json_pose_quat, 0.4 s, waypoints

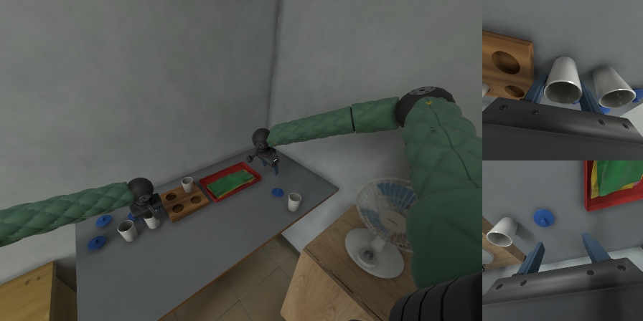R 796 -465 146, 8 -33 -94, 97 23 1, 74. L 788 118 62, 25 6 -97, -23 97 0, 57. Base. Camera 148 -36 743, 75 -31 -58, -38 -92 0
{"right": {"position": [0.796, -0.465, 0.146], "rotation": [0.139, 0.613, 0.771, -0.106], "gripper": 0.074}, "left": {"position": [0.788, 0.118, 0.062], "rotation": [0.129, -0.113, 0.985, 0.017], "gripper": 0.057}, "base": [0.000, 0.000, 0.000]}

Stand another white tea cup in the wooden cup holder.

{"right": {"position": [0.796, -0.465, 0.147]}, "left": {"position": [0.797, 0.112, 0.088], "rotation": [0.133, -0.113, 0.985, 0.016], "gripper": 0.055}}
